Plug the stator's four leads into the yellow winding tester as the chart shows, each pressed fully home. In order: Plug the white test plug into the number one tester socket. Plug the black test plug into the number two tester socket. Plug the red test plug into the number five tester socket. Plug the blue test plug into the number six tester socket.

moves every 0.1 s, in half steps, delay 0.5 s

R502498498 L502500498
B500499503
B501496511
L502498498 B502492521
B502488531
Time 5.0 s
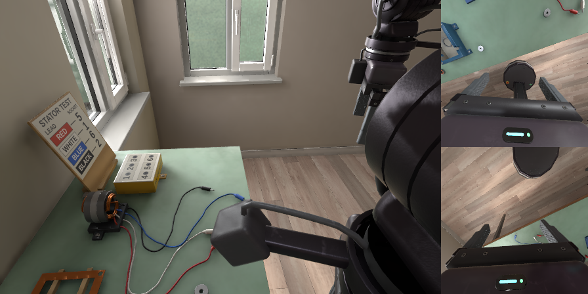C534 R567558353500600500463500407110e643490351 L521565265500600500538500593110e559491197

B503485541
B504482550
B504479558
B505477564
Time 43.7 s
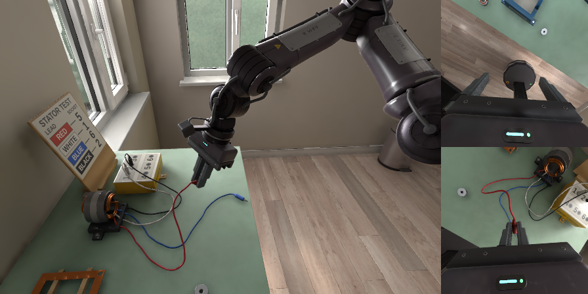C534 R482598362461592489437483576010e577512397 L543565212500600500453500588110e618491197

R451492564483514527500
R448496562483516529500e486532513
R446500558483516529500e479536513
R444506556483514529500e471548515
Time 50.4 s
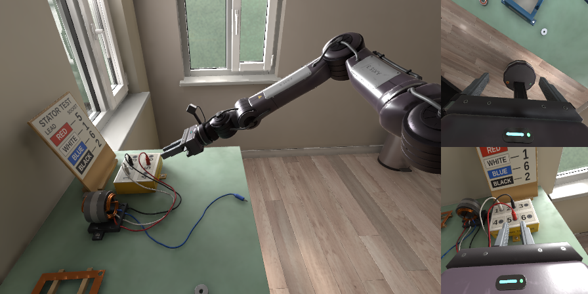C534 R455608408413550497503511599024e583533407 L542565212500600500453500588110e618491197

R561496472491512468500
R561500470491514468500
R561504468489514466500
R561506468489512466500
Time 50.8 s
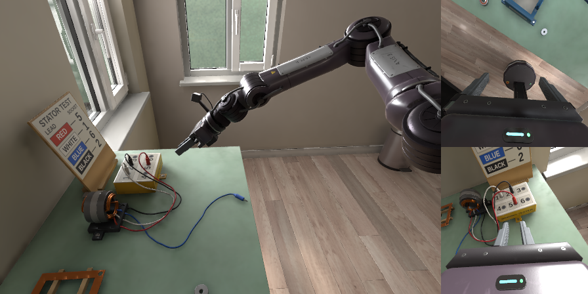C534 R467604404426567501515515598024e589527406 L542565212500600500453500588110e618491197

R559510468491512468500
R557516466491514468500
R557522466491512468500
R555526468491512468500
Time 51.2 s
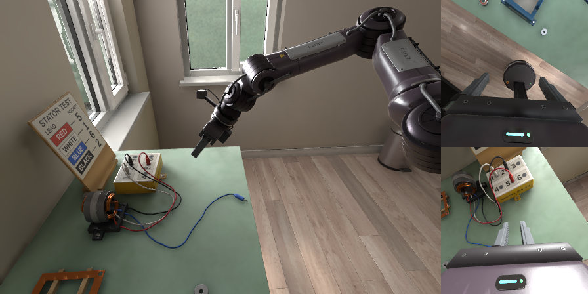C534 R483603397447585502530516594024e591521403 L542565212500600500453500588110e618491197

R551532468491512468500e460512504
R547536470491512468500e456520506
R541544474491512468500
R535550479491512468500
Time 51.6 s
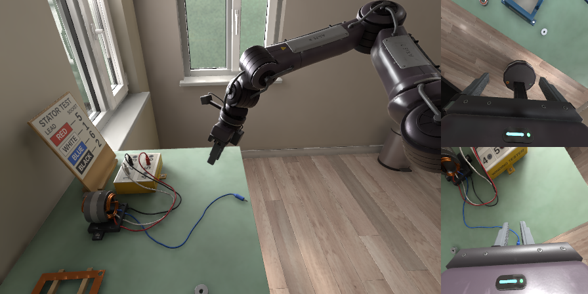C534 R494605391467594500542515590024e588520403 L542565212500600500453500588110e618491197

R525548485491512472500
R518542489493510478500e450522496
R510532494495506484500e458514494
R506520498498504488500e466510493
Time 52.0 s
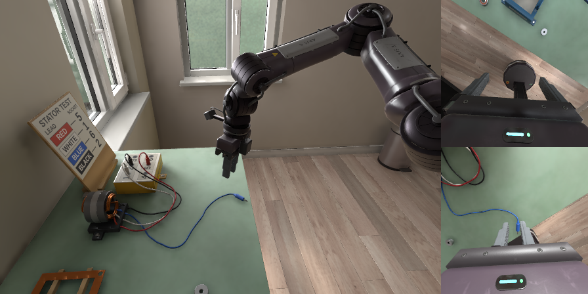C534 R505613384490599495553509584024e581521403 L542565212500600500453500588110e618491197

R504510500
hold
hold
hold
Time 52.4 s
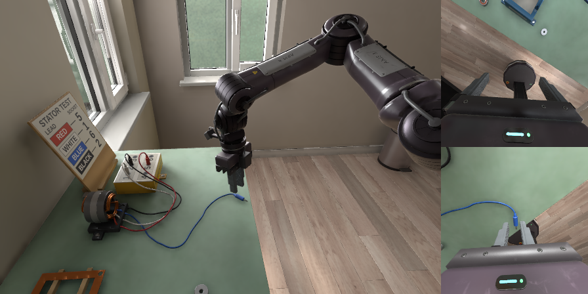C534 R510624380512599488562502579024e569527402 L542565212500600500453500588110e618491197

R504506498
R506514498500498500500
R506516498498496500500
R504514498
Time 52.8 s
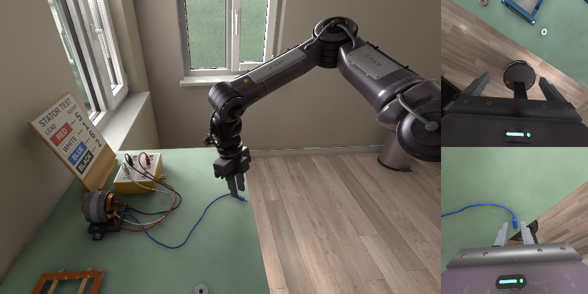C534 R511627380516598487563500578024e567527402 L542565212500600500453500588110e618491197

R504510500500498500500
R502506500
hold
hold
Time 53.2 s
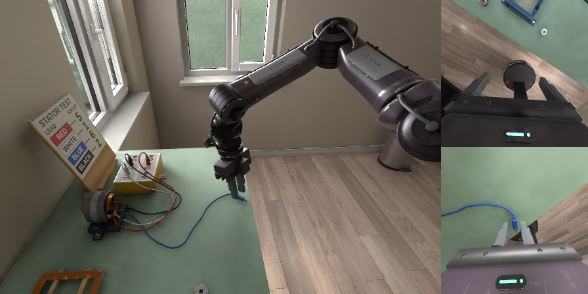C534 R511629380516598487562500579024e566528402 L542565212500600500453500588110e618491197

R504498500500500500476
hold
hold
hold
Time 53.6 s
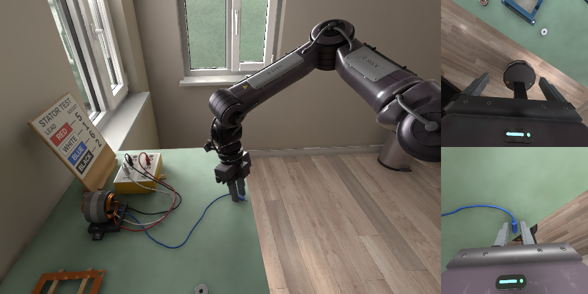C534 R511631380517598487561500579024e565529402 L542565212500600500453500588110e618491197

hold
hold
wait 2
R500478500502498510500
R500454500507494518500
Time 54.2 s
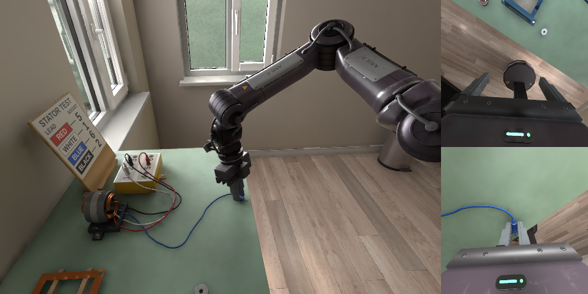C534 R511631380517598487561500579011e565529402 L542565212500600500453500588110e618491197

R498436504509492524500
R490426510511492528500
R479422517511490532500
R469424523511490534500 L502500500
R461430530511490534500
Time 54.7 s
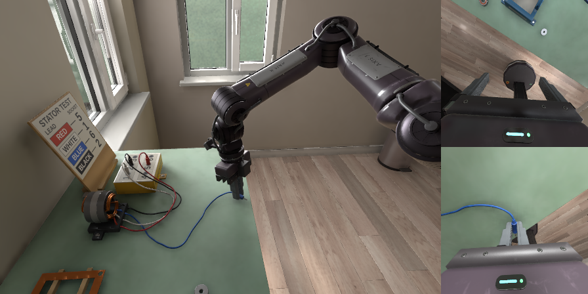C534 R511627380510599490559502581010e570525402 L542565212500600500453500588110e618490197

R455436534511490534500
R447444538513490533500
R442452540513490533500
R438462541511490534500
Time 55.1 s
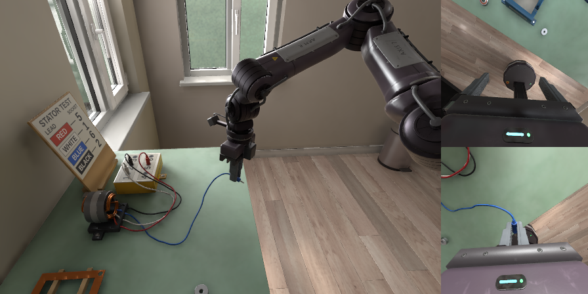C534 R507612383490599497553507585010e581517401 L543565212500600500453500588110e618490197

R436466543513490533500
R434472545513490533500
R432478543511490534500
R428484541513490533500
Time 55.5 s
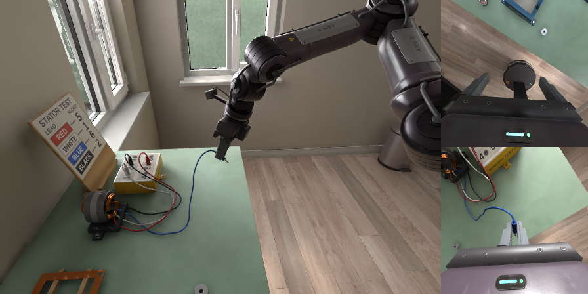C534 R496599391465594505543512589010e591514400 L543565212500600500453500588110e618491197

R426490539513488535500
R426496539513488535500e479540517
R427502537511490534500
R425508533511490534500
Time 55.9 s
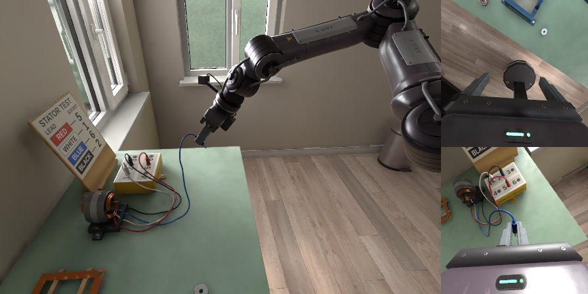C534 R480592401442581509533513594010e593516401 L542565212500600500453500588110e618491197

R425514531513490535500
R427522527513490535500
R431532523511490534500
R443542514511490532500
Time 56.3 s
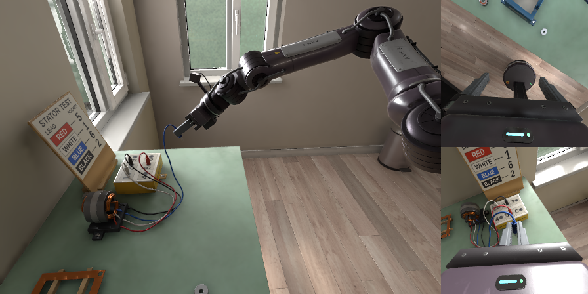C534 R463591410423563510521510597010e590523404 L542565212500600500453500588110e618491197

R460546506509492528500
R480540501507494520500
R494530498507494514500
R500520498
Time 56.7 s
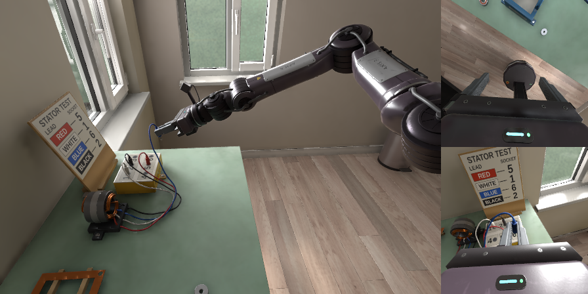C534 R446595417409540509512506599010e580532406 L542565212500600500453500588110e618491197

R502512498500500502500
R504508498
R504504500
R502502500
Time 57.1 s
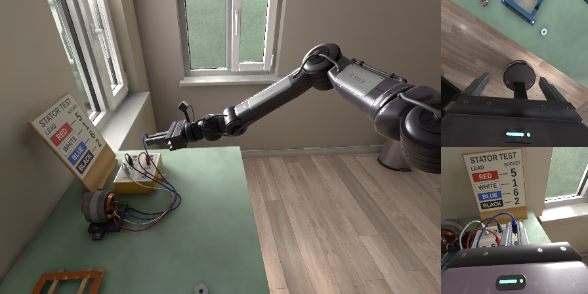C534 R438605419403523505505501600010e567542405 L542565212500600500453500588110e618491197

hold
hold
hold
R504500498
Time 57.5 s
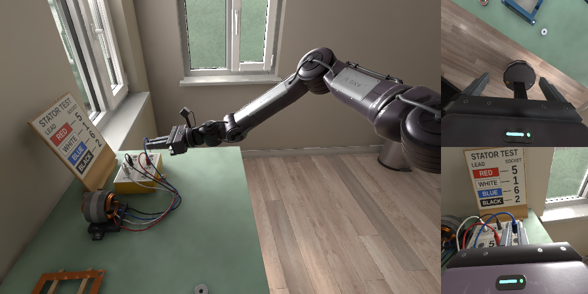C534 R438608419402521505505500600010e563545405 L543565212500600500453500588110e618491197

R502502498
R502504500
R502506500
R504506500
R504506500
R502506500
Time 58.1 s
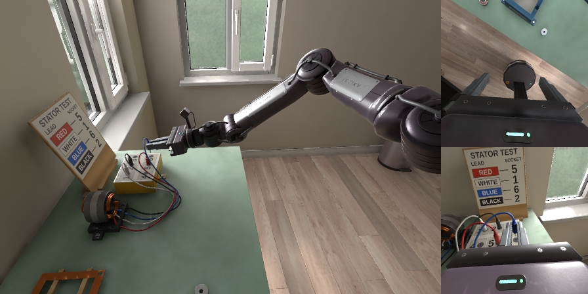C534 R438609419402521505505500600010e563545404 L543565212500600500453500588110e618491197

R502506498
R502506498
R502506498
R504508498
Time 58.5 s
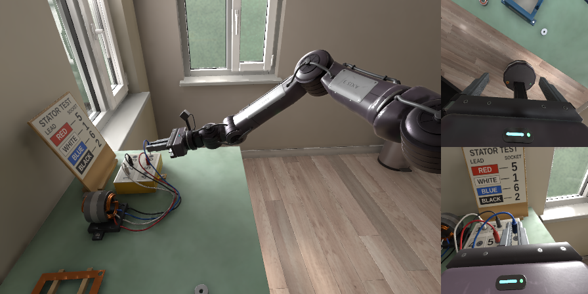C534 R438610419402521505505500600010e562546404 L542565212500600500453500588110e618491197

R504510500
R504510498
R504510498
R504512498500500496500
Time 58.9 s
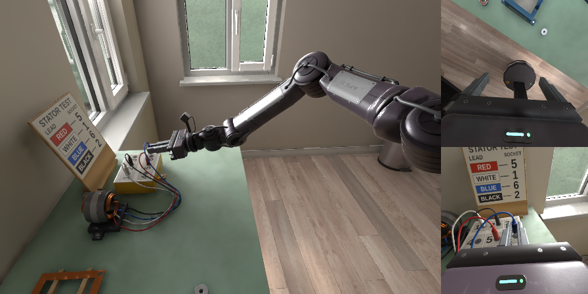C534 R437612419402521505505500600010e560547404 L542565212500600500453500588110e618491197

R504514498
R504514498
R504518498500500494500
R504522498
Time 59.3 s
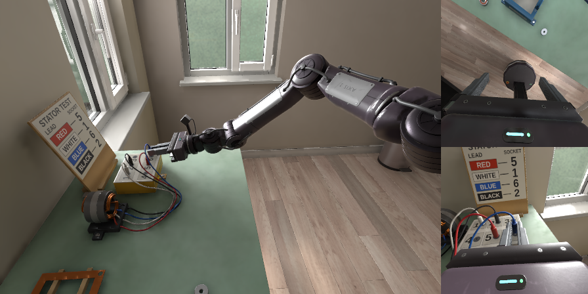C534 R438614419402520505505500600010e559548403 L543565212500600500453500588110e618491197

R504526498
R506532498500498492500
R506536498500498490500
R506542498500500488500
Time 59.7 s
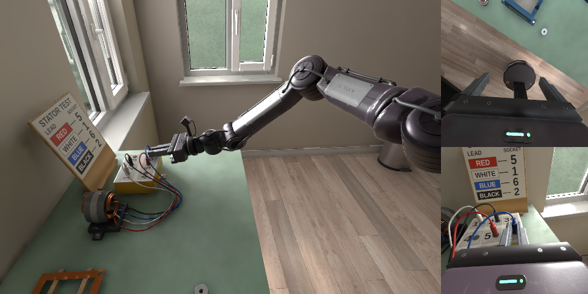C534 R437615419402520505505500600010e558549403 L543565212500600500453500588110e618491197

R506546498
R506548498
R506550498499498486500
R506546498
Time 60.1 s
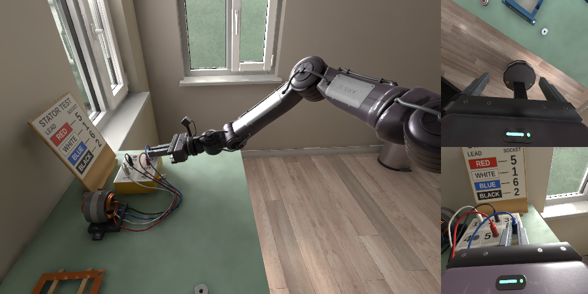C534 R438615419402520505505500600010e558549403 L543565211500600500453500588110e618491197

R504542498
R504536498500498488500
R504530498500500490500
R504526498500500492500
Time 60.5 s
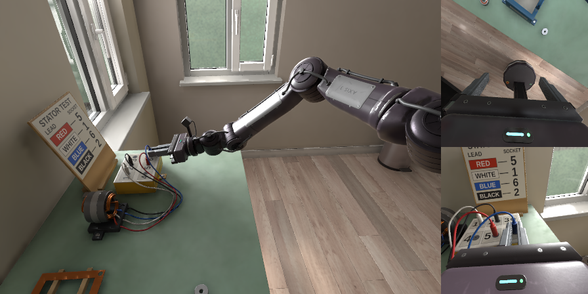C534 R438615419402519505505500600010e557550402 L543565211500600500453500588110e618491197

R504520498
R504516500500498494500
R504510498
R504504498500500496500
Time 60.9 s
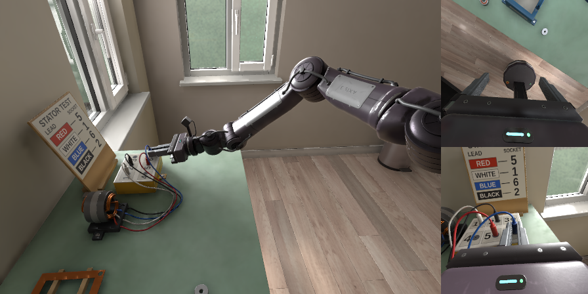C534 R438615419402520505505500600010e557550402 L543565211500600500453500588110e618491197

R504502498500500498500
hold
hold
R504502500500500498510
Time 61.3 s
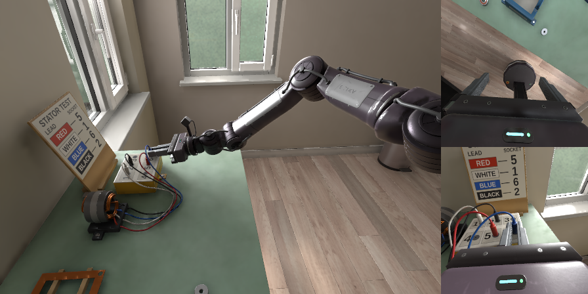C534 R437615419402520505505500600010e558549403 L543565212500600500453500588110e618491197

R504500500500500498514
hold
hold
hold
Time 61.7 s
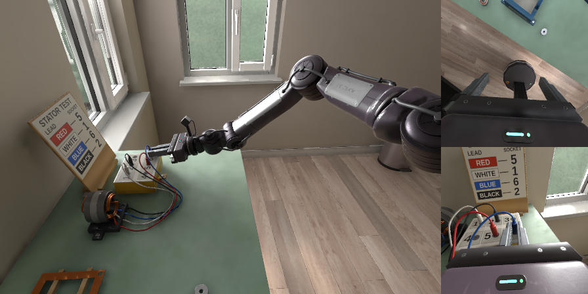C534 R437615419402520505505500600010e559549403 L542565212500600500453500588110e618491197

R506494498
R520492497500500492500
R538486498499500484500
R552474498499500478500e557456516
R558466496499500474500e569450513
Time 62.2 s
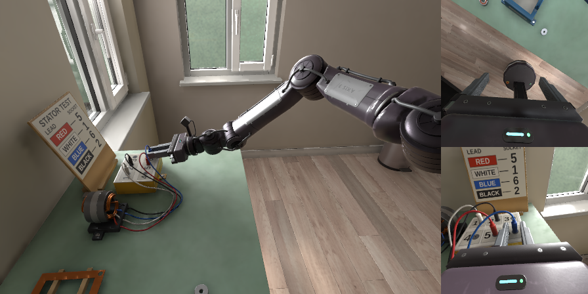C534 R438616419402521505505500600024e559548403 L542565212500600500453500588110e618491197

R558454496497500472500
R556446496497500470500
R546444496499498470500
R536448497499498474500
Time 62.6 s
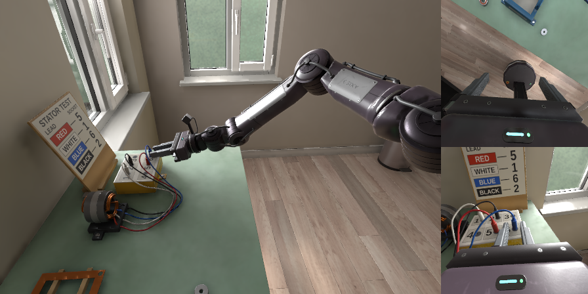C534 R441614419404527505505500600024e564544405 L542565212500600500453500588110e618491197

R526456497499500480500
R518466499499500484500
R512480500
hold
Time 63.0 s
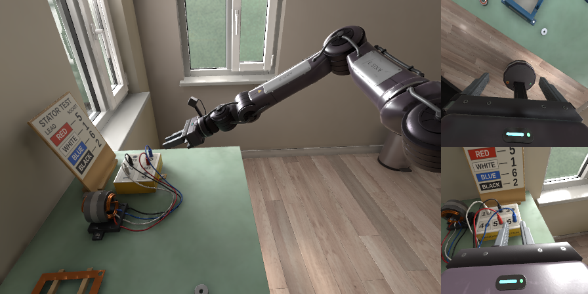C534 R455603418413549504505500600024e582528406 L543565212500600500453500588110e618491197

R502498498500500500500
hold
R502498500
hold
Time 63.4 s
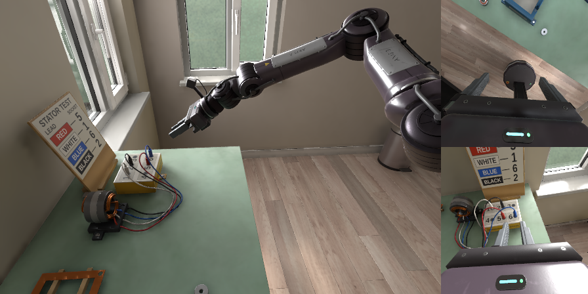C534 R460595418421561504505500600024e585523404 L542565212500600500453500588110e618490197

hold
hold
hold
hold
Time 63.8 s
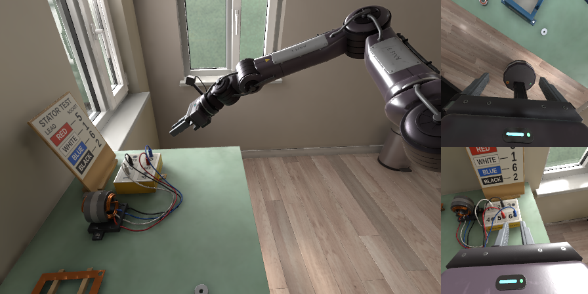C534 R460595418421562504505500600024e585523404 L542565212500600500453500588110e618490197

hold
hold
hold
hold
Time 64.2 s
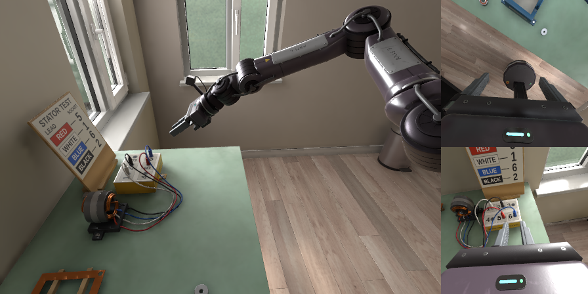C534 R460595418421562504505500600024e585523404 L543565212500600500453500588110e618491197

hold
hold
hold
hold
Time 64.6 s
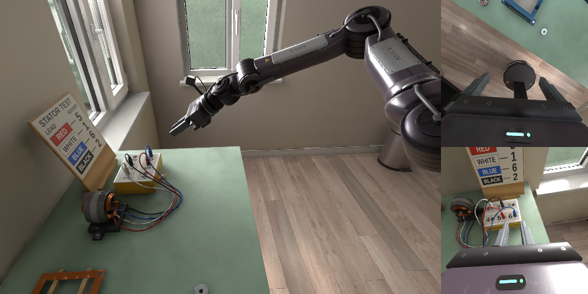C534 R460595418421562504505500600024e585523404 L542565212500600500453500588110e618491197

done
